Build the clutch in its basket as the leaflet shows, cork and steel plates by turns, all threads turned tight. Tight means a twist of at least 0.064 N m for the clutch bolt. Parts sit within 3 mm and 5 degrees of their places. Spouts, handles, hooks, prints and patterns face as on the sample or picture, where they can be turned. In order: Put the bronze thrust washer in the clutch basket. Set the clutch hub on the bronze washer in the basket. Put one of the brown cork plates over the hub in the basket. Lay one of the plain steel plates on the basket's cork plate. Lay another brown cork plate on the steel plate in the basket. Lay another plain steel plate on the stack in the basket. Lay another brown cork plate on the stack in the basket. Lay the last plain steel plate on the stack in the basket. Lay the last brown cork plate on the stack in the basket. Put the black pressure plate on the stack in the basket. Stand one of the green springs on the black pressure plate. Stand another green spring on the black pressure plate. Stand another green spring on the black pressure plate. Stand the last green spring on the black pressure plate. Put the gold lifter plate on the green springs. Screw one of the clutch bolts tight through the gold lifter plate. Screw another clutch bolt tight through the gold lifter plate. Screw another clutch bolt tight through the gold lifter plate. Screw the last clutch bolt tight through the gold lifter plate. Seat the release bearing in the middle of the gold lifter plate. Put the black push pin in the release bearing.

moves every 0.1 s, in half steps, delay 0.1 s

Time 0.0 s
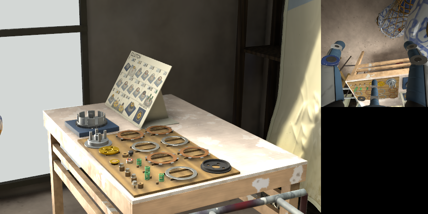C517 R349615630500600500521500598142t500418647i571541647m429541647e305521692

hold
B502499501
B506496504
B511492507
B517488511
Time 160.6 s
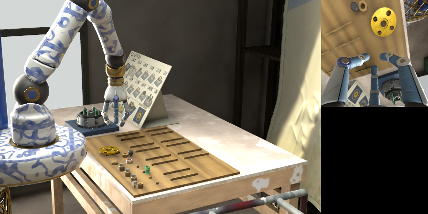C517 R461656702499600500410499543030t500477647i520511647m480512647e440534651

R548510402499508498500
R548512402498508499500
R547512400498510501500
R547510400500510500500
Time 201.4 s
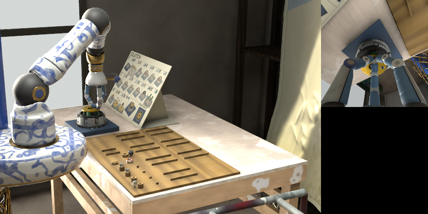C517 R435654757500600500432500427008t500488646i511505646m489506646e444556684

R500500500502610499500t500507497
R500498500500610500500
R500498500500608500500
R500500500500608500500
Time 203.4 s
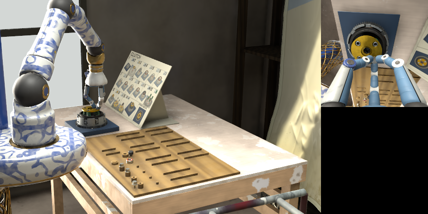C517 R435655757500600500600500494007t500488646i510506646m489506646e414547692

R502500499500610500500
R502500499500610500500
R502502499500608500500
R500502500500608500500
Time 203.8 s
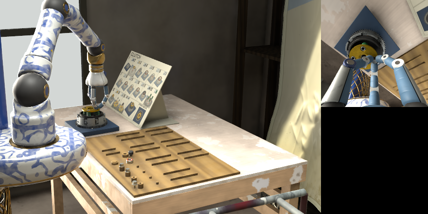C517 R435655757500600500565500424007t500488646i510506646m489506646e408547694

R500500500500610500500
R499502498499610498500
R501502498499602498500t500506498i493497497m507495496e462512513
R500502500500564500500t500502499i498499499m503498499
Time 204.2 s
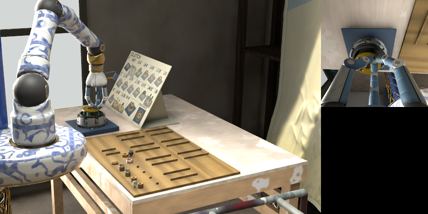C517 R435655757500600500490500400007t500489646i510506646m489506646e401549696

R500502500t500499500i501500500m500501500
Ri501501500m499501500
Rt500498500i501501500m498501500
Rt500497500i502502500m498501500
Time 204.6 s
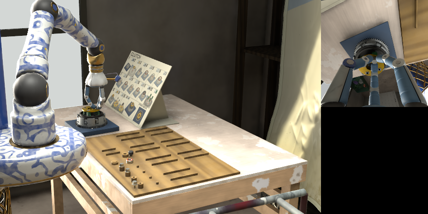C517 R435655757500600500462500407011t500487646i512507646m488507647e398550697

R500500500500500500500t500495500i504502500m496502500
Rt500497500i503502500m496502500
Rm496502500
Rm499500500
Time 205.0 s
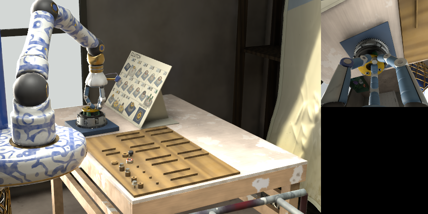C517 R435655757500600500462500407018t500483646i515509646m485509647e398550697

hold
hold
R499498498500456500500
R500496500500410500500
R502494499500392500500
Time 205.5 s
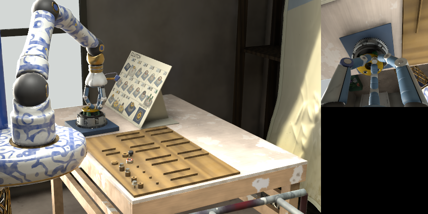C517 R435655756500600500483500401019t500483646i515509646m484508647e399549696

R500496500500392500500t500499500m500501500
R500498500500392500500
R500498500500392500500i501500500
R500498500500390500500
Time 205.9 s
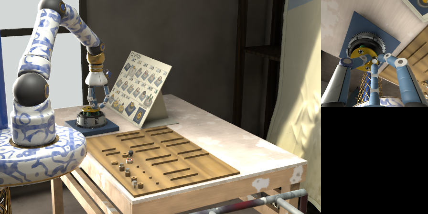C517 R435654757500600500559500419020t500482646i515509646m485509647e405547694

R500500500500390500500
R500500500500392500500
R500498500500392500500
R500498500500392500500
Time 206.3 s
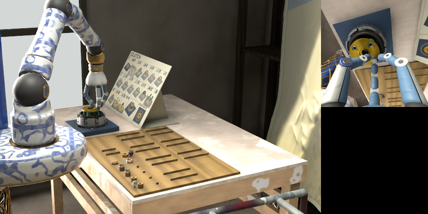C517 R435654757500600500599500487020t500482646i516509646m484509647e411546693

R500500500500392500500
R500500500501392502500
R499498498501392502500
R499498498500390500500
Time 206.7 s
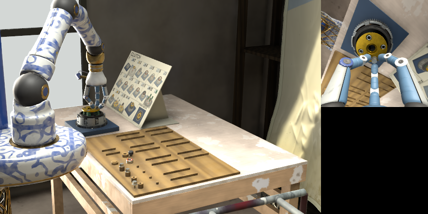C517 R435654757500600500579500562020t500482646i516509646m484509647e418546691

R500500500500390500500
R500500500500392500500
R502500499500392500500
R499500498500392500500
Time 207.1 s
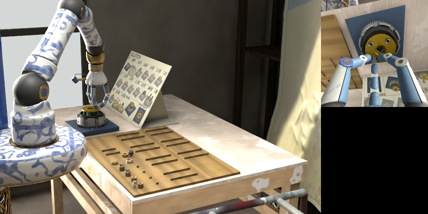C517 R435654757500600500510500600020t500482646i516509646m484509647e424547689

R500500500500392500500
R500500500500392500500
R500500500498390501500
R500500500498390501500
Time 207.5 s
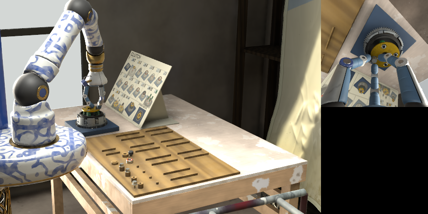C517 R435654757500600500436500576020t500482646i516509646m484509647e430548687

R500498500500392500500
R501498498500392500500
R501500498500392500500
R500502500500392500500
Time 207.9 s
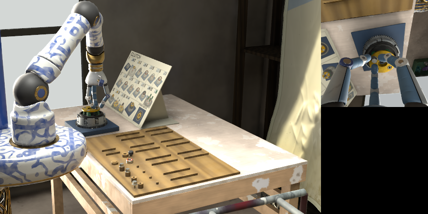C517 R435654757500600499400500507020t500482646i516509646m484509647e436551686

R500502500500390500500t500503500i498499500m502498500
R500502500500390500500t500505500i496498500m504497500
R500502500500392500500
R500502500500392500500t500505500i496498500m505497500
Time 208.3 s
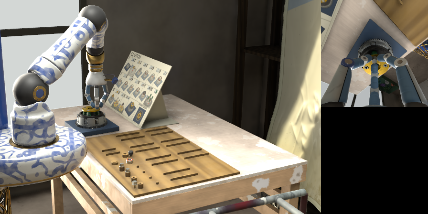C517 R435654757500600500426500433015t500485647i514508646m487508647e442554685

R500502500500398500500t500505500i496498500m505498500
R500500500500436500500t500499500i496498500m500500499
R500500500500484500500t500502499i498498499m504498498
R500500500500540500500t500505497i495496496m508496495
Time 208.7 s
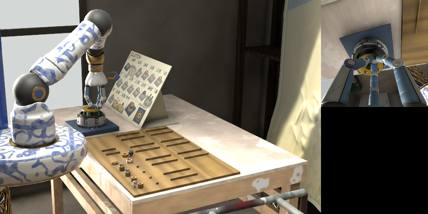C517 R435654757500600500475500403010t500487647i511507647m488506647e447558684

R500500500500584500500t500508496i493495495m511495495
R500500500500604500500t500506497i493496496m509495496
R499500498500608500500t500506497i492496496m509494495
R499500498500608500500t500507497i491496495m509493495
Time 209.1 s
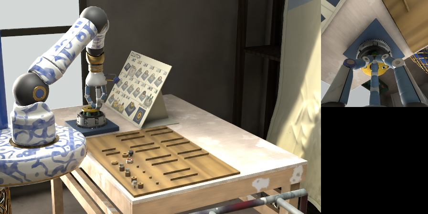C517 R435654757500600500425500434008t500488646i511505646m490506647e443555685

R500500500500608500500i490496495
R500500500502608499500t500508496
R499500498502608499500
R499500498500608500500
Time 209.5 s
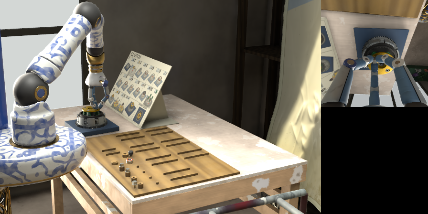C517 R435654757500600500400500508007t500488646i511505646m490506646e437552686

R500500500498608501500
R500500500500606500500
R498500501500606500500
R498500501500608500500
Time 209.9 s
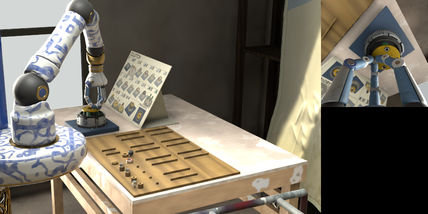C517 R435655757500600500435500576007t500489646i511506646m490506647e431549687

R500500500500608500500
R500500500500608500500
R498500501500608500500
R500500500500608500500
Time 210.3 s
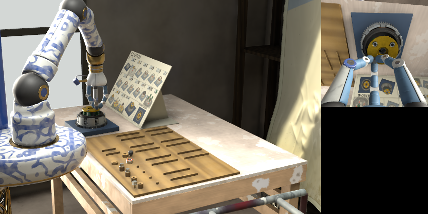C517 R435655757500600500509500600007t500488646i510506646m490506647e425547689

R500500500500608500500
R500500500500606500500
R500500500500606500500
R500500500500608500500
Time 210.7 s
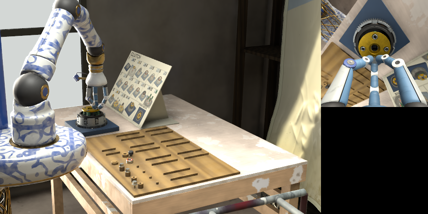C517 R435655757500600500577500564007t500489646i510506646m490506647e419547690

R500500500500608500500
R500500500500608500500i491496495m509493494
R500502500500608500500
R500502500500608500500
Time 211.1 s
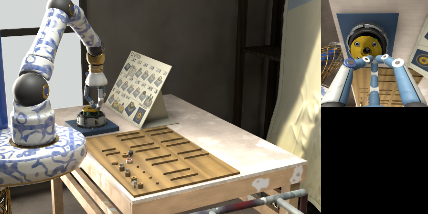C517 R435655757500600500599500489007t500489646i510506646m490506646e413547692

R500500500500600500500
R500500500500562500500
R500500500500524500500
Rt500506497i493497496m508493495
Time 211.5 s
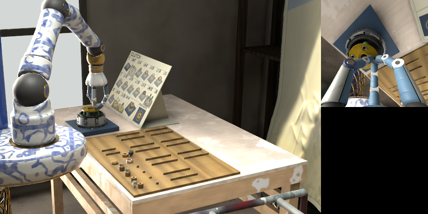C517 R435655757500600500577500437007t500489646i510506646m489506646e408547694

Rt500505498i494498497m506494496
R500500500499500498500t500506497i493497496m508493495
R500500500500514500500t500507496i491496495m509493494e489502503
R500500500500528500500t500508496m510493494
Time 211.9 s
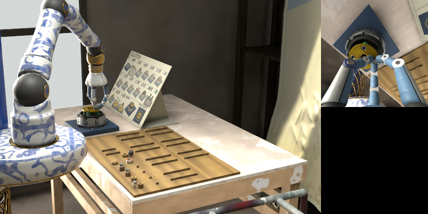C517 R435655757500600500576500435008t500488646i510506646m489505646e408547694

R500500500500534500500
R500500500500536500500
R500500500500536500500
R500500500500536500500
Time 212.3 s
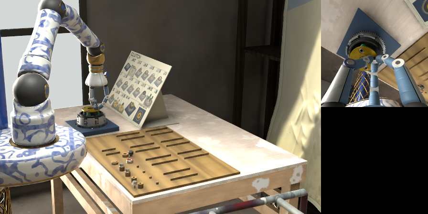C517 R435655757500600500557500418007t500489646i510506646m489505646e406548695

R500500500500536500500
R500500500500536500500
R500500500500536500500
R502500499500536500500
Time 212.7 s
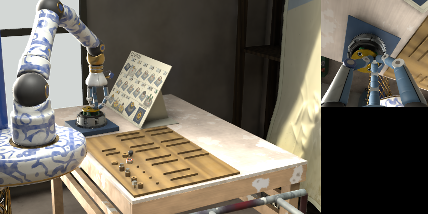C517 R435655757500600500534500406007t500489646i511506646m490506646e404548695

R502502499500536500500
R500500500500536500500m509491494
R502500499500536500500i489497495m509490494
R502502499500536500500t500509496i487496494m510489493
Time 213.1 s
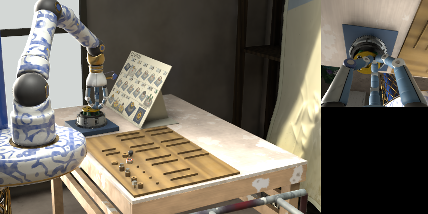C517 R435655757500600500508500400008t500489646i511505646m490507646e402549696

R502500499499536498500t500511495i485496493m511488492
R502500499499536498500t500511494i485496492m512487491
R502502499500528500500
R502502499500518500500
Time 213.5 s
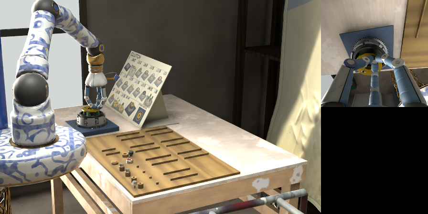C517 R435655756500600500482500402007t500489646i511504646m491507646e399549697

R502500499500512500500
R500500500500498500500i484497492m511486491
hold
hold
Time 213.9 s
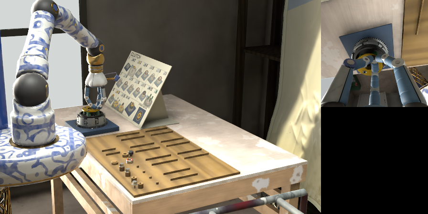C517 R435655756500600500478500402007t500489646i511504646m491507646e399550697

hold
Ri484498492m510485491
Rt500508496i489497495m509491494
Rt500502499i497499499m502497499
Rt500499500i501500500m499500500
Rt500499500i501501500m499500500
Rt500498500i501501500m498501500
Rt500498500i502502500m498501500
Rt500496500i503503500m496502500
Rt500496500i502502500m495502500
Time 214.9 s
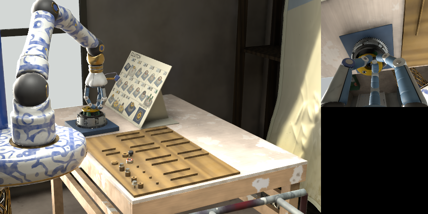C517 R435655756500600500478500402013t500486646i514506646m489509646e399550697

Rt500496500
Rt500497500m496501500
hold
hold
Rm501500500
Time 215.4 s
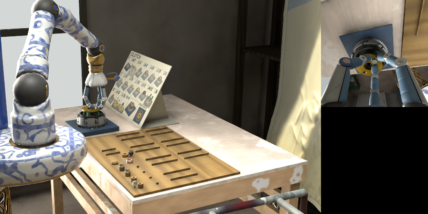C517 R435655756500600500478500402020t500481646i515507646m484510646e399550697

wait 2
R500486500t500501500m501500500
R501474496500498500500m502500500
R506468479500492500500m500500501
R513472459500486500500t500499501i500502501m498499501
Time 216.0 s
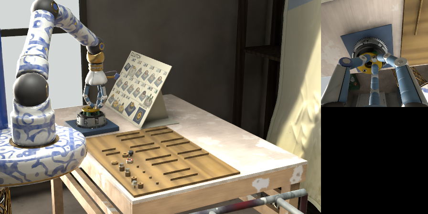C517 R435652756500600500479500402019t500482646i515507646m485510646e399548696

R522482435500478500500t500499501m499499501
R528494412500470500500m499499500
R532502398498468501500
R534504398498470501500
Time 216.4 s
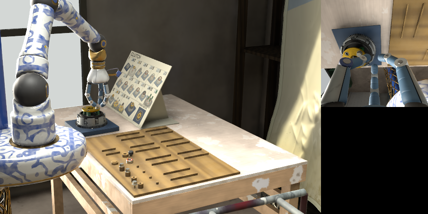C517 R439649743500600501494501400021t500481647i516509647m484509647e401540687

R529504410498470501500
R525506422498470501500
R525510422498468499500
R529512414499466498500
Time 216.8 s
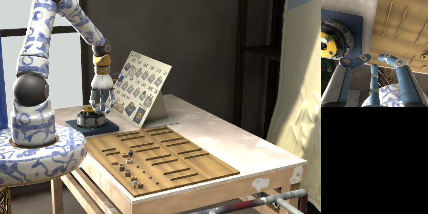C517 R445650724500600500517500401021t500481647i516509647m484509647e406533676

R533512402500464500500
R536514395498462501500
R535514394498462499500
R534514392499462498500
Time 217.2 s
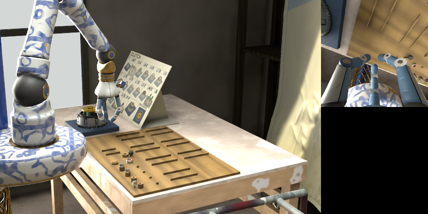C517 R452652704500600500542500409021t500481647i516509647m484509647e411529667

R534516392500462500500
R534516392498460501500
R535514394498460499500
R535514394498462499500
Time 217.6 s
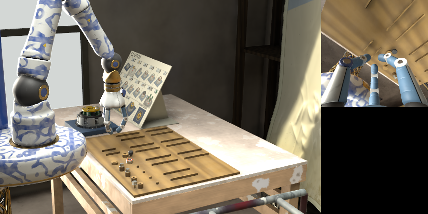C517 R459656680500600500566500425021t500481647i516509647m484509647e417526658

R535516394498462499500
R537516393498460499500
R536514391498460499500
R533514394498462501500
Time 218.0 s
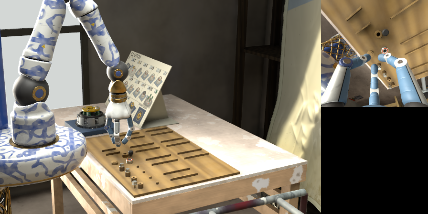C517 R467659658500600500584500446021t500481647i516509647m484509647e424526650

R531514407498466501500
R527512423499472498500
R520512442499478498500
R513516461498484499500
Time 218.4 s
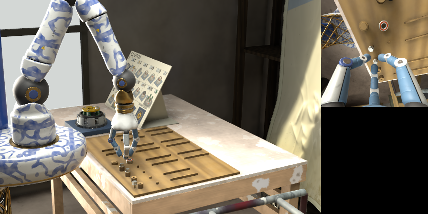C517 R473662638500600500595500469021t500481647i516509647m484509647e432528642

R508524479
R505526490
R501516496500498500500
hold
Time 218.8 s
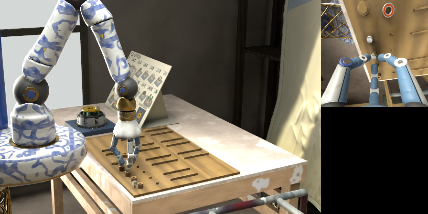C517 R475666632500600500597499476021t500481647i516509647m484509647e438531639

R500500500500500500500
hold
hold
hold
